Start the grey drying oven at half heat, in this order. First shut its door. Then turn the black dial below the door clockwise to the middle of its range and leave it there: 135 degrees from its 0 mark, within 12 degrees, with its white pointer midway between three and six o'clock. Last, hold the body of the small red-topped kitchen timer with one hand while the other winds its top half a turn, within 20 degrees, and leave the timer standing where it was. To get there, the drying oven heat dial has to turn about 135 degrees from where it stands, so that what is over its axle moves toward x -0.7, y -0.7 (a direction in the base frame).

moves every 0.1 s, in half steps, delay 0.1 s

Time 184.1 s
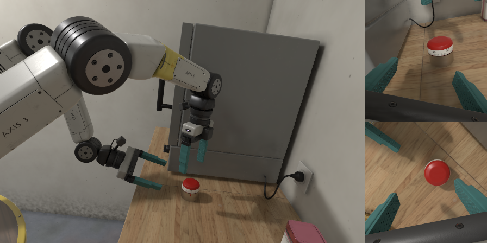C520 R525593413500600500557501582094e466507348 L502612426595530505494535406094e398513425

R512532525501478499500 L522508471465494502500
R506522517501486499500 L519508471463494503500
R502508507501492499500 L517506477469496503500
R499502501 L512504481476496502500
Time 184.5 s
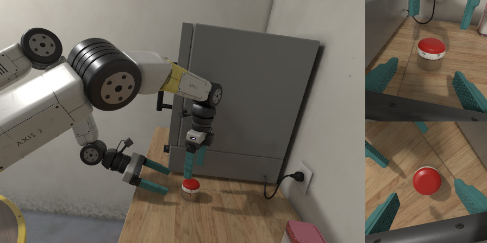C520 R527599419500600500543500590094e470515353 L508614420595533500498506400094e399516428

L505502489
hold
L499498499500500500500
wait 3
R497498497
R497496497 L497500500
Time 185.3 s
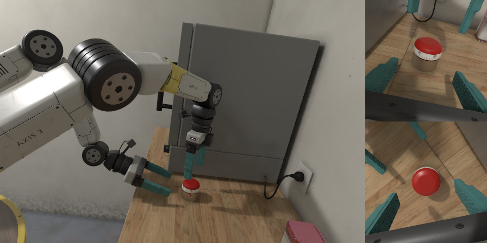C520 R527599419500600500543500590094e470515353 L509615418594533500500500400094e399517428

hold
R497498497
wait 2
R499508499500500500490 L511502497500500500490
R499520499 L527508498
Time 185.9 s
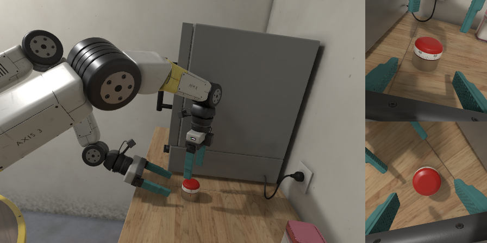C520 R527599418500600500543500590094e469515353 L509615419594533500500500400094e399517428

R499534499 L547514498
R499542499 L558518498
R499540496 L552516498
R499530496 L540514497
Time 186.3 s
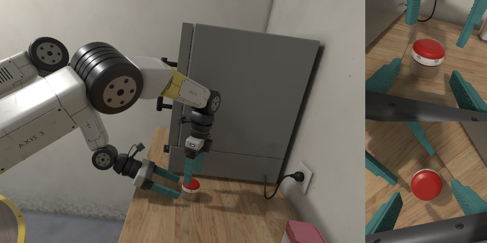C520 R527606419500600500543500590084e471517353 L518618419594533499499500400084e405522427

R497524497 L531510497
R497524500 L527508498
R497520500 L524508498
R499514499 L520506500
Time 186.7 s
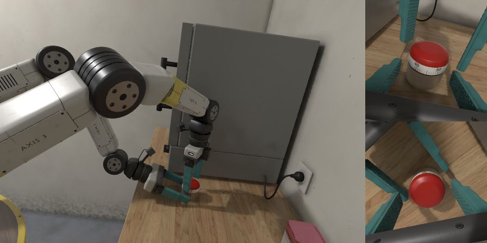C520 R527613418500600500543500590084e472519354 L526621418594533499499500400084e410527426

R499506499
hold
R496498499500500500460 L499498499500500500460
R497498497500500500460 L499498499500500500460
